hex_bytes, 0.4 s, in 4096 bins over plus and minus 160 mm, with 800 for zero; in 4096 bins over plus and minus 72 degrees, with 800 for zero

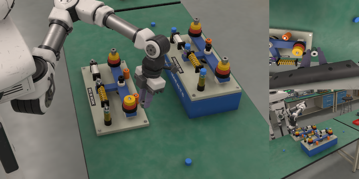R 29 898 920, -17 98 -11, 56 0 -83, 23. Base. Camera 1837, 0 67 74, 100 1 0

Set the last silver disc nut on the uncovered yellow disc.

7A65097DC7848065D6FFF800800800
